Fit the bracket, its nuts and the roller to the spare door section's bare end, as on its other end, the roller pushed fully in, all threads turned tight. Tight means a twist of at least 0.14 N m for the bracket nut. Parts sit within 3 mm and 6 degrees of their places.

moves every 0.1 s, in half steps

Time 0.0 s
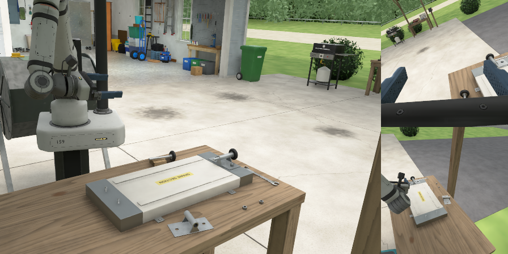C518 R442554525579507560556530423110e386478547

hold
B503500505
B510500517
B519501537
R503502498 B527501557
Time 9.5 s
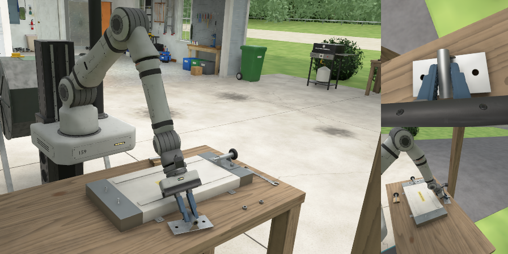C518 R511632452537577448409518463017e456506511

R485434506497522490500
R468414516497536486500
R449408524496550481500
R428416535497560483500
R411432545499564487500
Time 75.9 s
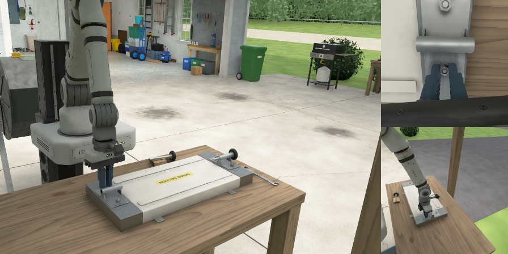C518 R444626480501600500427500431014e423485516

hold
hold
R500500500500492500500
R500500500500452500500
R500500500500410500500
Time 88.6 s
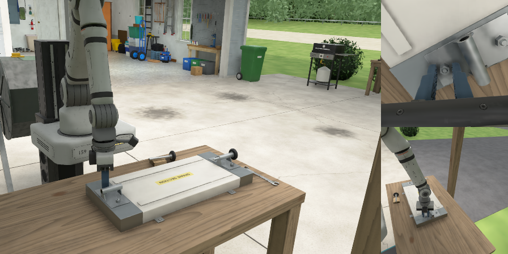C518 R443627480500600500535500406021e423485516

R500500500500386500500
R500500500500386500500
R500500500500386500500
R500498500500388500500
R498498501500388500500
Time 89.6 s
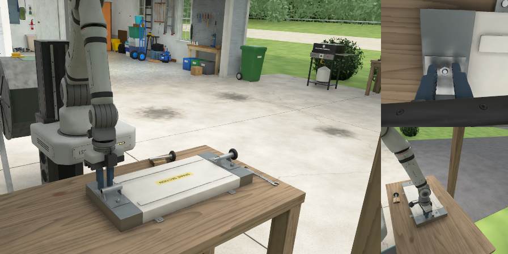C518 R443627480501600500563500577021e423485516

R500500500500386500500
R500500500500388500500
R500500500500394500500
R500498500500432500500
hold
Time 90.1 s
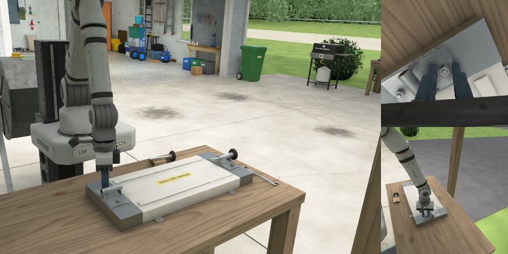C518 R443627480500600500478500597021e423485516

hold
R500500500498500501486
hold
R500500500500500500500
hold
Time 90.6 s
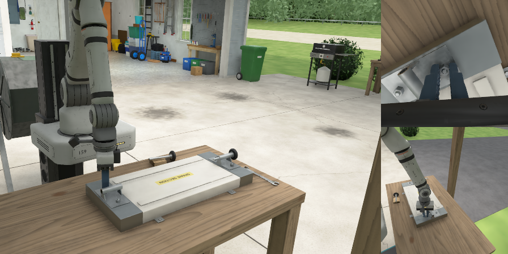C518 R443627480500600499476501597013e424485516

hold
hold
R500500500500508500500
R500500500500546500500
R500500500500588500500
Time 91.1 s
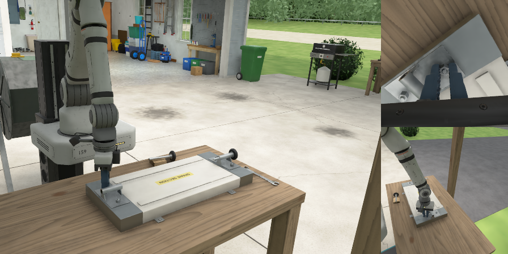C518 R443627480500600500498500600012e424485516

R500500500500610500500
R500500500500614500500
R500500500500614500500
R500500500500614500500
R500500500500614500500
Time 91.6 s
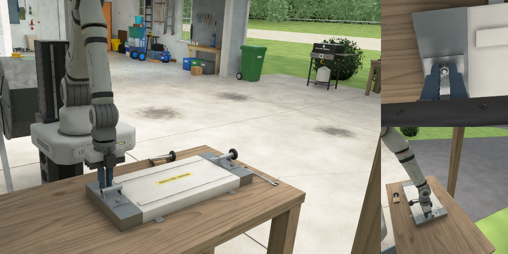C518 R443627480500600500586500551012e424485516

R499500498500614500500
R499500498500612500500
R499500498500612500500
R499500498500614500500
R497500499500614500500
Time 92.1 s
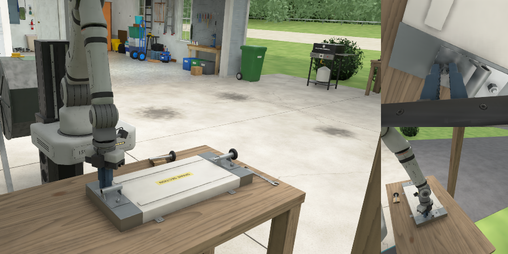C518 R444627480500600500592500461012e424485516

R497500499498614501500
R497500499498614501500
R497500499500614500500
R497500499500614500500
R497500499500612500500
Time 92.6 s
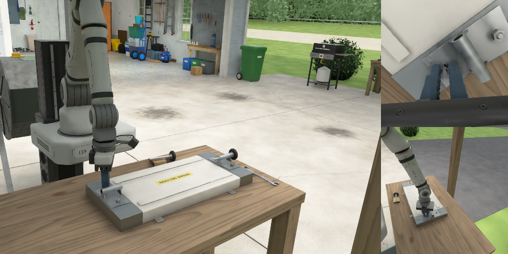C518 R444627480501600500502500400012e423485516

R497500499500612500500
R497500499500614500500
R497500499500606500500
R498500501501568502500
hold
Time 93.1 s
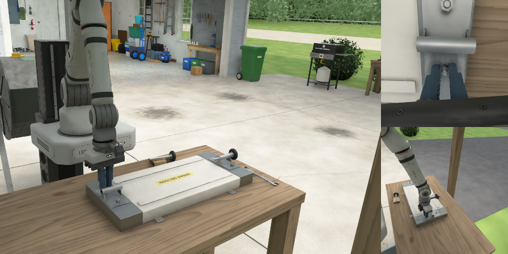C518 R444627480500600500428500431012e424485516

hold
hold
R498500501500500500500
R498500501500500500510
R498500501500500500509
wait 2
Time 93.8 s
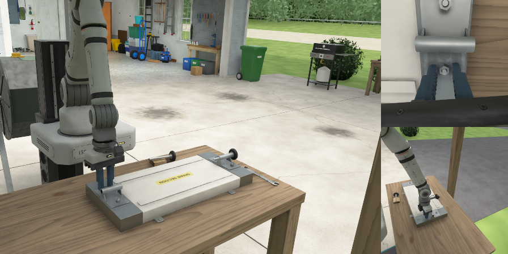C518 R443627480500600500428500431021e424485516

R500500500500492500500
R500500500500454500500
R500500500500412500500
R500498500500390500500
R500498500500386500500
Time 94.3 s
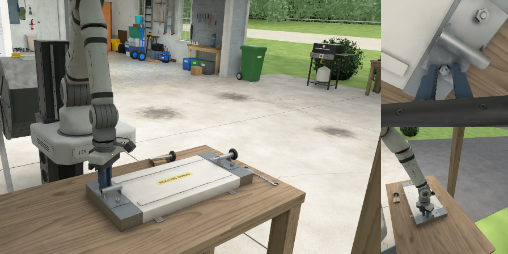C518 R443627480500600500484500401021e424485516

R500500500500386500500
R500500500500386500500
R500500500500386500500
R500500500500386500500
R500500500500388500500
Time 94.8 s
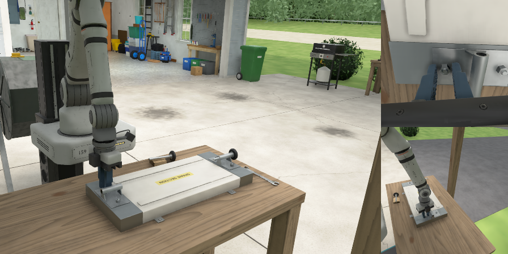C518 R443627480500600500578500437021e424485516

R500500500500388500500
R500500500500386500500
R500500500500386500500
R500498500500386500500
R500498500500386500500
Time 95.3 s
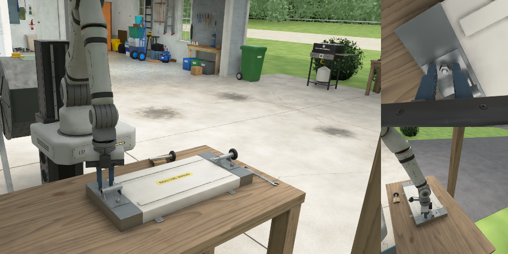C518 R444627480501600500594500535021e424485516

R498500501501386502500
R498500501501386502500
R500500500500388500500
R500500500500388500500
R500500500500386500500
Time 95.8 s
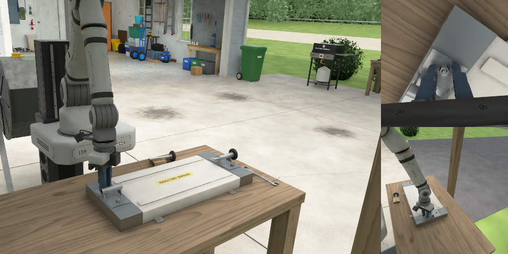C518 R443627480500600500516500599021e424485516

R500500500500394500500
R500500500500432500500
hold
hold
R500498500500500500486
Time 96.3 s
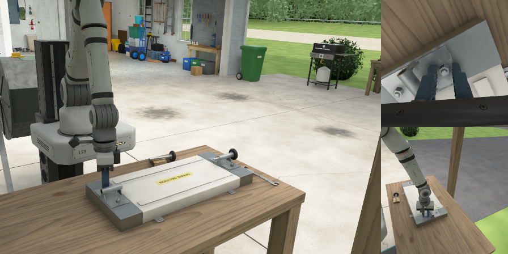C518 R443627480500600500476500597021e424485515

hold
hold
hold
R500500500500508500500
R500500500500544500500
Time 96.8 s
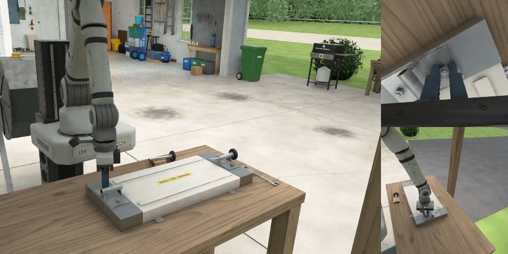C518 R443627480500600500482500598012e424485516

R500500500500584500500
R500500500500604500500
R500500500500606500500
R500500500500608500500
R500500500500608500500
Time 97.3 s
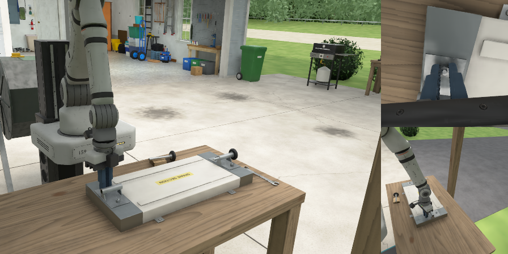C518 R443627480500600500562500579012e424485516

R499500498500608500500
R499500498500608500500
R499500498498606501500
R499500498498606501500
R499500498500608500500
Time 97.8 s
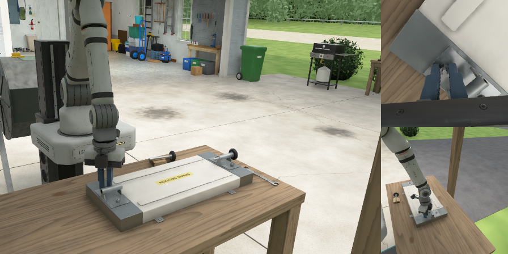C518 R444627481500600500598500482012e424485515

R499500498500608500500
R497500499500608500500
R497500499498608501500
R497500499498608501500
R497500499500606500500
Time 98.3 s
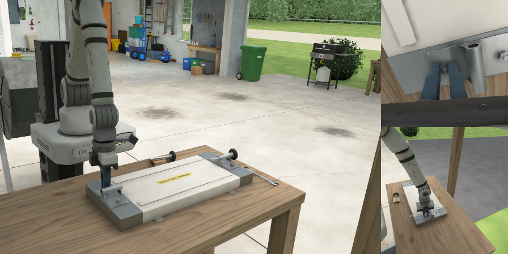C518 R444627480500600500538500408012e424485515

R497500499500606500500
R497500499500604500500
R497500499500590500500
R497500499500572500500
R497500499501558502500
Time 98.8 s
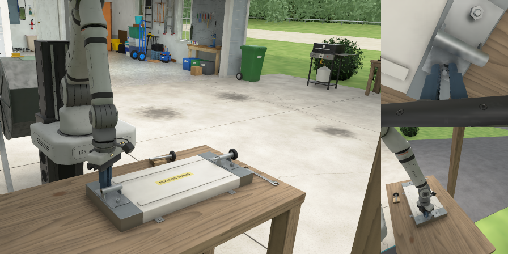C518 R444627480501600500464500407012e424485515

R498500501501550502500
R498500501500540500500
R498500501498532501500
R498500501498520501500
hold
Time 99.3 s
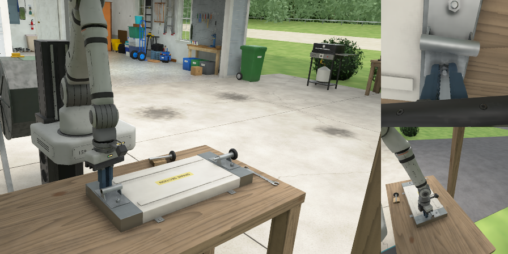C518 R444627480500600499436500423012e424485516

hold
R498500501500502500510
R498500501500502500509
hold
hold
hold
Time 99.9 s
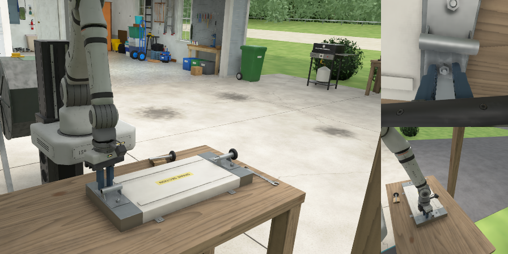C518 R443627481500600499435500424021e424485516

R500492500
R502480499500498500500
R506466499499496498500
R517456497497492495500
R539452496492480490500
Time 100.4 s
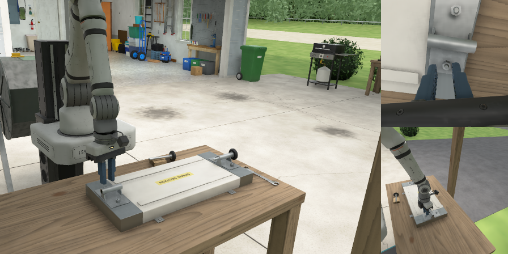C518 R445621480502600499437500422021e421482521

R565456498487470484500
R593464503482458480500
R612470511477448479503
R618474526473442481500
R613480542472440483500
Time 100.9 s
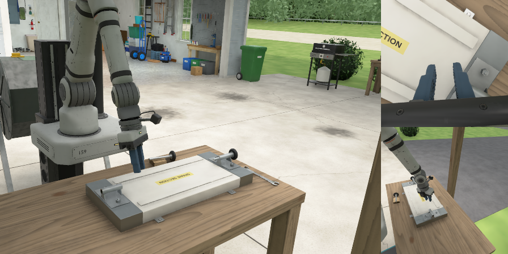C518 R473611484524596484478490403024e424478531

R603486562471438489500
R592490575469438494500
R574492583472444499500
R558496584476450502500
R547498584475450505503
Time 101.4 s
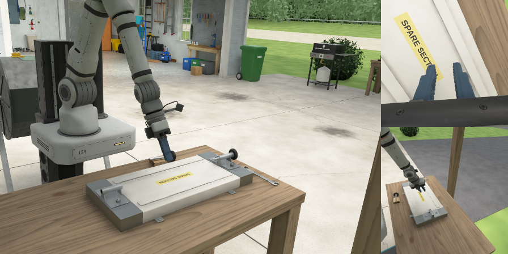C518 R491610502536591477523468408024e430477541

R540500588475450509500
R534504593473450513500
R526508600470446517500
R519514608468440520500
R509518611467438523500
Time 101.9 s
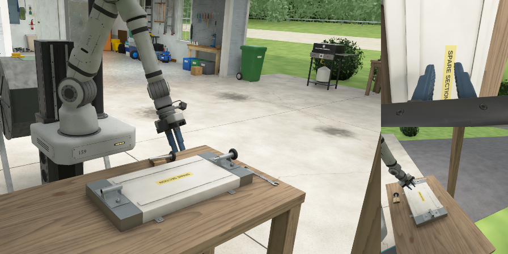C518 R499612531537588471570452447027e436478554

R502520611464438527500
R494522609464438529500
R488526605466438533503
R480530603463440537500
R473534600462440539500
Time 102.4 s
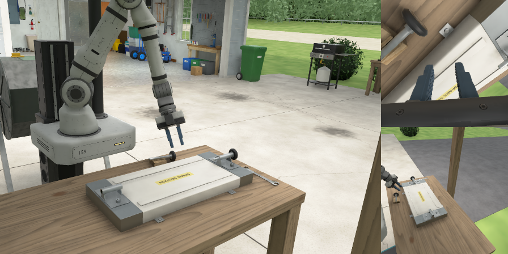C518 R496620560531586460595470510030e445482573

R466534590464444538500
R462530576468450536500
R468522554476464527500
R480516534485478518500
R490510515492490511500
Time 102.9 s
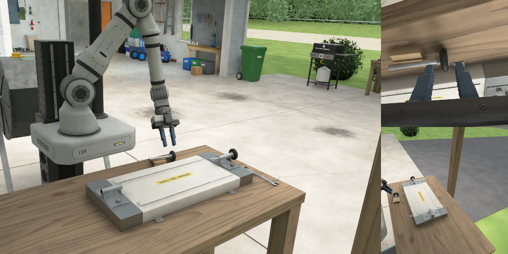C518 R488626575526582449589500546030e450489591

R494504506497496506500
hold
hold
hold
R503504496
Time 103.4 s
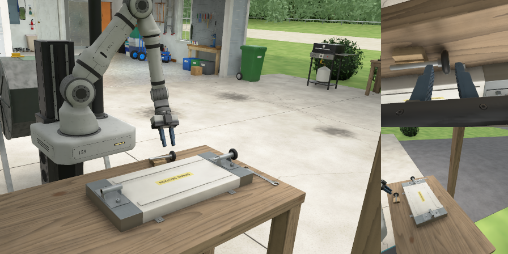C518 R487626576525582449589502546030e450489592

R505508493500498500497
R508512486
R510516481500498500500
R512518480500498500500
R510518481500498500500
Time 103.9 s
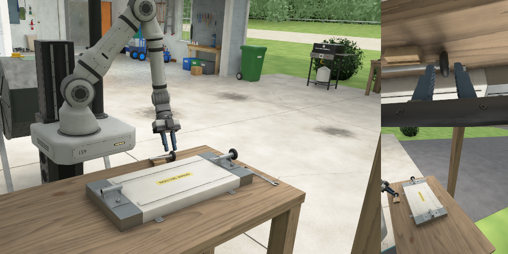C518 R490630572525582449588502548027e454492591

R507514484500498500500
R505508488500498500497
R502504495500498500497
R500500500500500500500
hold
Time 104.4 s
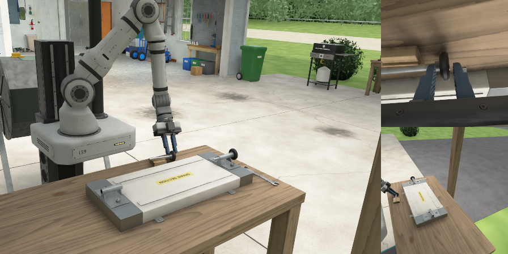C518 R491632570526582449587503549024e457493590

R500500500500500500483
hold
hold
hold
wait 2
R500492500
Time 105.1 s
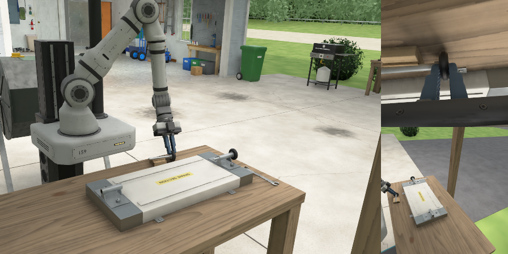C518 R491632570526582449587503549012e457493590

R502482499
R501466497
R503454494498496501500
R511450478497486502500
R521450459493476504500
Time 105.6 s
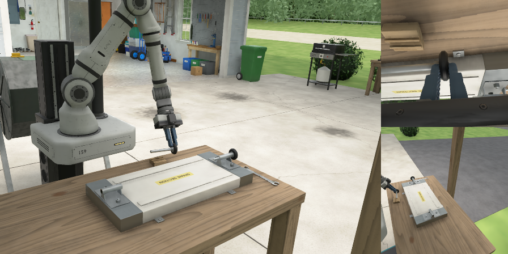C518 R493622566529582450584504555012e450487585

R531456432490464506500
R537462411483454507500
R533468395480448509500
R526472390479448512500
R516474388477450513500
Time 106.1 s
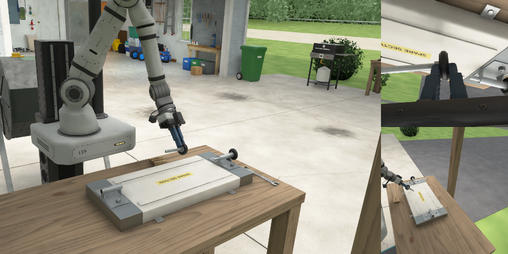C518 R500613544542578453556519581012e444481568

R508476388476450514500
R497478387474452515500
R488480388475454516500
R480482390473456517500
R474484391471458518500
